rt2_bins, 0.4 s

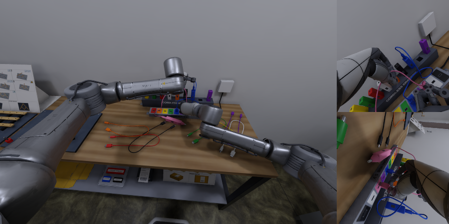R 711 -67 72, 85 -11 -51, 12 99 -2, 0, tips 17 38 134, 23 60 135, 7 48 68, -11 47 60. L 763 -31 166, 17 -4 -98, -95 26 -17, 0, tips 19 -46 122, 20 -56 124, 7 -48 68, -11 -47 60. Base. Head 4 42. Camera 139 6 557, 74 6 -68, 7 -100 0

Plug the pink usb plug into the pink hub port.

0 131 123 128 126 131 151 255 127 129 128 128 127 128 128 128 128 128 128 128 128 128 128 128 128 128 255 128 128 128 128 128 128 128 128 128 128 128 128 128 128 128 128 128
